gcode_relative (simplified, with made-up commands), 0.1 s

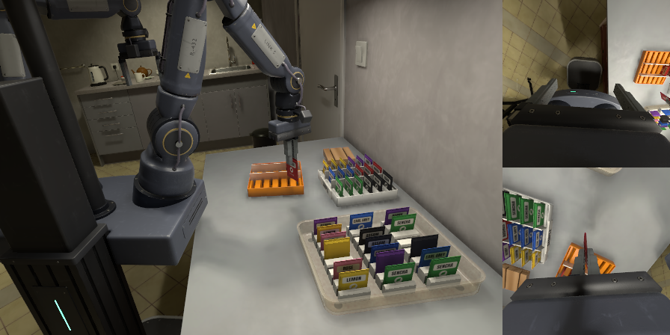R 200 -477 148, -1 0 -100, -57 82 1, 5. L 377 -1 381, 0 0 -100, 0 -100 0, 110. Base. Camera -605 -508 500, 89 17 -41, 13 -99 -11

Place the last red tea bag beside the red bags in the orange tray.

T1 G91 G1 X18.2 Y6.5 Z-0.4 A-0.1 B0.2 C-4.3 S5.7
